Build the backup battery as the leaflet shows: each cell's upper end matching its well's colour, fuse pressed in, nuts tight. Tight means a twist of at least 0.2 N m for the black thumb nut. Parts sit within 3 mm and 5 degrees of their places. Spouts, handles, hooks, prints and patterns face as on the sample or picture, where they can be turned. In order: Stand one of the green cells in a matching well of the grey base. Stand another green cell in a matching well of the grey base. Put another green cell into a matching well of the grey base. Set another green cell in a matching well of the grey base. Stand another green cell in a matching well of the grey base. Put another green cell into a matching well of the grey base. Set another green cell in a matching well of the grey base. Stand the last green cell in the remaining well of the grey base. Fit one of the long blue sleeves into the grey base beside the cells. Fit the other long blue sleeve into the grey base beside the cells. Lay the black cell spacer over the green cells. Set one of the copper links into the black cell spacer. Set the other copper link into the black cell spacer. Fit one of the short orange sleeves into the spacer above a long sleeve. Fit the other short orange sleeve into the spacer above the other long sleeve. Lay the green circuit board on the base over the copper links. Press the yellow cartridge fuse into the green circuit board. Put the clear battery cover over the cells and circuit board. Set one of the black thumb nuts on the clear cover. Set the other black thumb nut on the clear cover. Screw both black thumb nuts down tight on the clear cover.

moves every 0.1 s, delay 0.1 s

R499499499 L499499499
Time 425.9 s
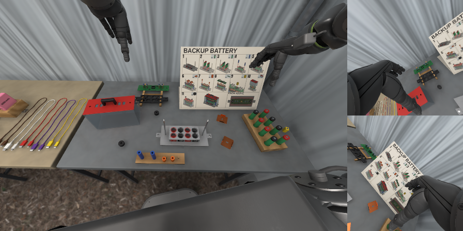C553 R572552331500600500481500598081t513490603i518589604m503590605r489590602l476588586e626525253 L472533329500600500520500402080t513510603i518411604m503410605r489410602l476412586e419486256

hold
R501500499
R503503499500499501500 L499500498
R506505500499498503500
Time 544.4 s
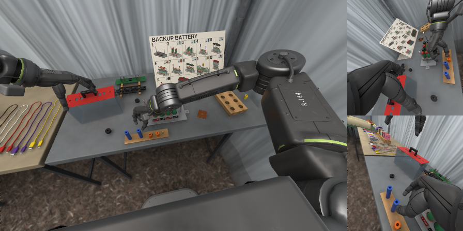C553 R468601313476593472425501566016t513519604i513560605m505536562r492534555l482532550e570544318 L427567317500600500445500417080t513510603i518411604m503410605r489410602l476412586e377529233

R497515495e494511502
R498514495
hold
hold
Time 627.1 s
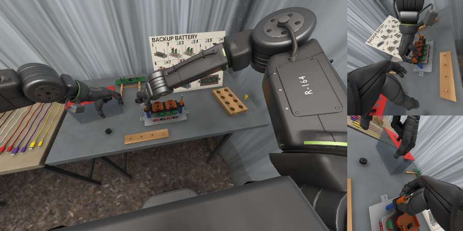C553 R470600339496600503425495566013t512526604i520551605m505552605r492536548l482535543e558525316 L444585321500600500444500417068t512501604i520420606m505420605r491466555l482467550e381528248

Rt500498500i500504500m500503500r500500501l500500501
Rt501498500m500503500l500499503
Ri500502500r500498505
Ri500501500r500499503l501498504
Ri500501500l500500503
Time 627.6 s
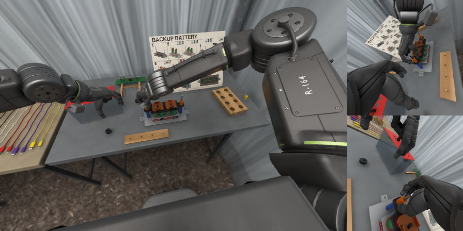C553 R470600339496600503425495566020t512523604i520555605m505556605r492535549l482534545e558525316 L444585321500600500444500417068t512501604i520420606m505420605r491466555l482467550e381528248

Rr500500502
Rl500500501
R501495499l500500501
R501488499r500500502
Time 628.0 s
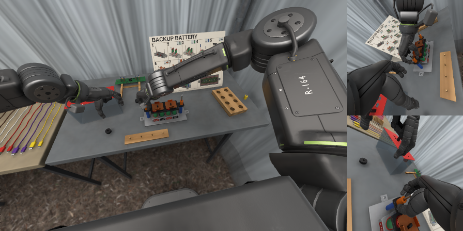C553 R470600339496600503425495566021t513523604i520556605m505557605r492534553l482534548e558525316 L444585321500600500444500417068t512501604i520420606m505420605r491466555l482467550e381528248

R501475499l500500501
R501460500500499500500r500500502l501499501
R501448499500498500500e507470487
R501440499500497499500e508468485
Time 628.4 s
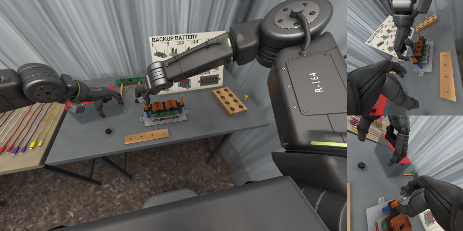C553 R470591339496600503425495566021t513523604i520556605m505557605r492534555l482533550e559521314 L444585321500600500444500417068t512501604i520420606m505420605r491466555l482467550e381528248

R508440499499496499500e514472485
R519443498499496499500e525479485
R535456498499496499500e538488486
R549472497499496499500e549497486
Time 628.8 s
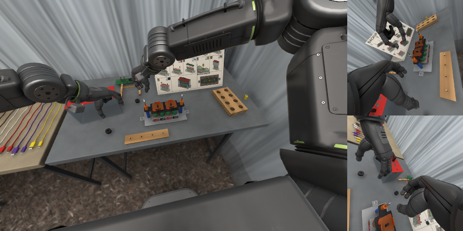C553 R474572339497600502422496563021t513523604i520556605m505557605r492534555l482533550e564511309 L444585321500600500444500417068t512501604i520420606m505420605r491466555l482467550e381528248

R560487497e556505485
R565496497499497499500e558512483
R566500496499497499500e559516479
R566501496499497499500e558520476
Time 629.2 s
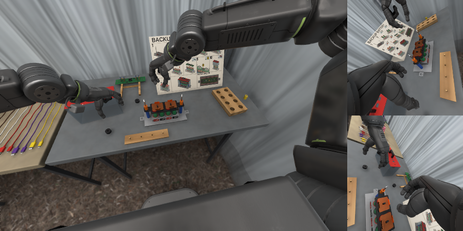C553 R493567338498600502420497560021t513523604i520556605m505557605r492534555l482533550e581511304 L444585321500600500444500417068t512501604i520420606m505420605r491466555l482467550e381528248

R565501496499497499500e555522474
R563501496499497498500
R555501497499497498500
R542501497
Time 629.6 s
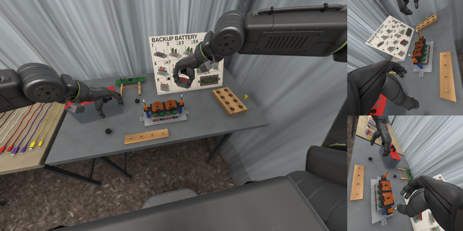C553 R513567337499600501418498557021t513523604i520556605m505557605r492534555l482533550e600518296 L444585321500600500444500417068t512501604i520420606m505420605r491466555l482467550e380528248

R528501498499499499500
hold
hold
hold
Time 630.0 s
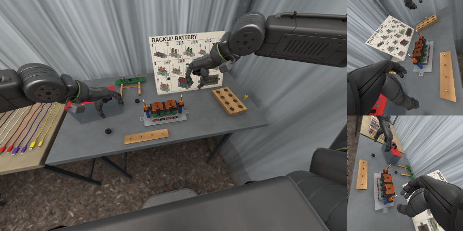C553 R522568337499600500417499556021t513523604i520556605m505557605r492534555l482533550e609523290 L444585321500600500444500417068t512501604i520420606m505420605r491466555l482467550e380528248

hold
B501500500
B508497500
B520491500
B533486500
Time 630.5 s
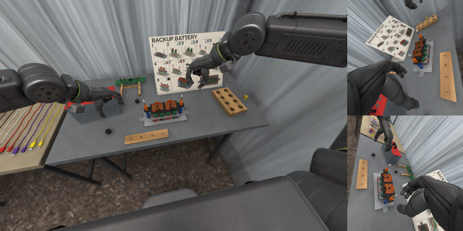C553 R523567337500600500417500556021t513523604i520556605m505557605r492534555l482533550e609524291 L444585322500600500444500417068t512501604i520420606m505420605r491466555l482467550e381528249

B542483500
B544483499
B539485498
B528489500
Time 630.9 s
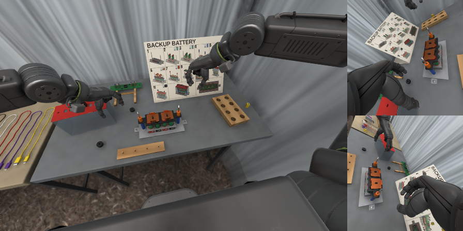C553 R522568337499600499417500556021t513523604i520556605m505557605r492534555l482533550e608523289 L443585321500600499444499417068t512501604i520420606m505420605r491466555l482467550e380528247

B514494501
hold
hold
hold
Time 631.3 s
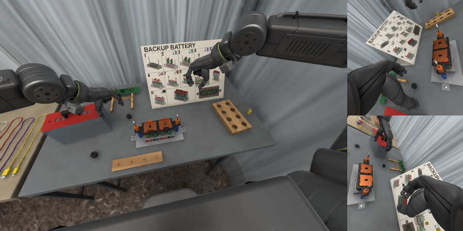C553 R523568336499600500417500556021t513523604i520556605m505557605r492534555l482533550e609523288 L444585320500600500444500417068t512501604i520420606m505420605r491466555l482467550e380528246

hold
hold
hold
hold
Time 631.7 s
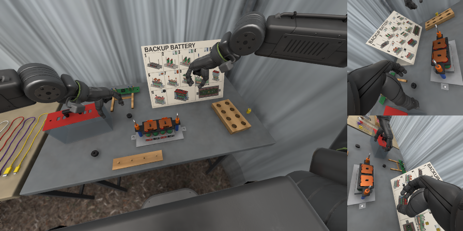C553 R523568337500600500417500556021t513523604i520556605m505557605r492534555l482533550e609523290 L444585321500600500444500417068t512501604i520420606m505420605r491466555l482467550e381528248

hold
hold
hold
L498502507500497500500t500498500m500501500
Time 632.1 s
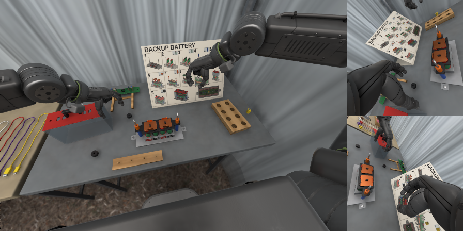C553 R523568337500600500417500556021t513523604i520556605m505557605r492534555l482533550e609523290 L444585321500600500444500417068t512501604i520420606m505420605r491466555l482467550e380528248

L495506517500494500500t500497501
L491511531500489500500t500491501i500503500m500504500r500500499l500500499
L488516544500485500500t500499500i500499500m500501500r500501500l501500500
L486519554501481500500t500493500i500502500m500503500r500500499l500500499e519500537
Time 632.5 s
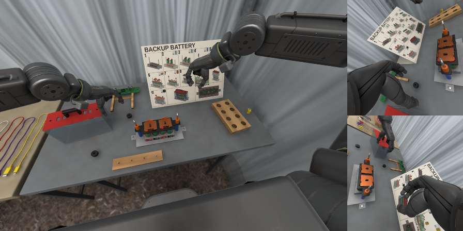C553 R523568337500600500417500556021t513523604i520556605m505557605r492534555l482533550e609523290 L442587326500600499449500414064t513498605i520421606m505422605r491466555l482467550e382528251

L485521559501479500500t500503499i500501500m500499500r500500501l500500501e523501541
L484521560501479501500e526504542
L483521561501479501500m500499500e528508542
L483521561501479501500e531512542
